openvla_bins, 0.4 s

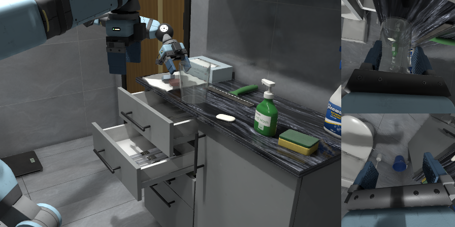R -106 -120 816, -1 92 40, 22 -39 89, 94. L 38 -181 1382, 37 89 -26, 85 -21 49, 62. Camera 1331, 1 -92 -40

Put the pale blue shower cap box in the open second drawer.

128 128 127 128 128 128 255 111 107 159 162 136 148 206
